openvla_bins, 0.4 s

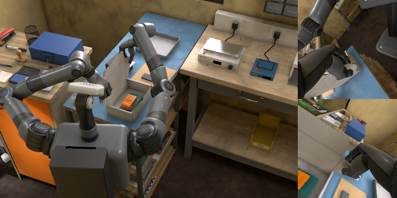R -117 -208 1974, -3 80 60, -90 -28 32, 16, tips 17 28 124, 25 59 125, 6 62 125, -14 64 121. L -235 -19 1798, -5 52 85, -91 -38 18, 19, tips 17 -27 124, 25 -62 125, 6 -62 125, -14 -63 121. Base. Camera 2282, -2 -72 -69

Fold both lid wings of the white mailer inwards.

128 129 128 128 129 129 4 128 133 128 128 125 127 128 123 128 128 124 128 129 128 128 128 127 127 10 128 124 128 128 133 128 128 133 128 128 133 128 128 128 128
